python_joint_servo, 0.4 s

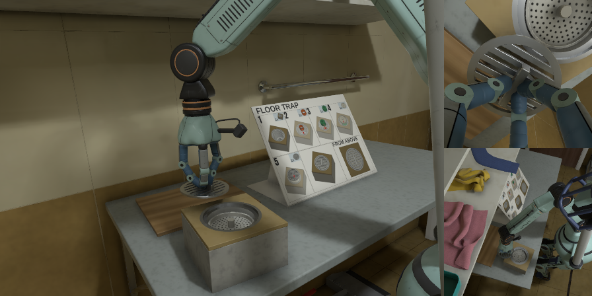R joints -41 19 104 -8 50 -60, 346 308 139, 1 0 -100, -27 96 0, 4, tips 0 -16 147, 5 5 146, -6 5 145. Torso joints 240. Base. Camera -210 540 369, 86 -44 -25, -47 -88 -6
arm.servo_j([-0.719, 0.323, 1.822, -0.148, 0.868, -1.041])
arm.gripper.move(0.004)
arm.move_thumb(0.000, -0.016, 0.147)
arm.move_index(0.005, 0.005, 0.146)
arm.move_middle(-0.006, 0.005, 0.145)
torso.move(0.240)
base.move(0.000, 0.000, 0.000)

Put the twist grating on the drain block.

arm.servo_j([-0.795, 0.223, 2.005, -0.168, 0.804, -1.713])
arm.gripper.move(0.002)
arm.move_thumb(0.000, 0.001, 0.138)
arm.move_index(-0.010, -0.007, 0.134)
arm.move_middle(0.009, -0.006, 0.134)
